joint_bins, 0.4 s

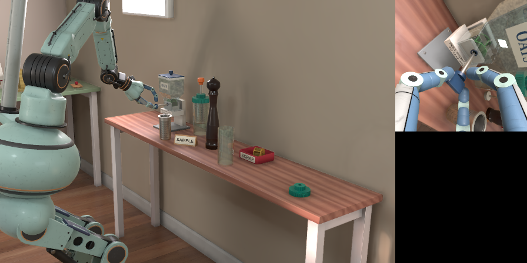R joints -41 43 99 71 -43 21, 546 326 131, 79 -8 -61, 23 -88 41, 30, tips 0 -21 145, 15 9 146, -23 19 150. Torso joints 163. Base. Camera -609 -1684 649, 55 79 -27, 82 -57 0

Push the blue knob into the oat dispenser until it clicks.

130 131 124 126 127 127 26 128 128 128 128 128 128 128 128 128 128 128 128 128
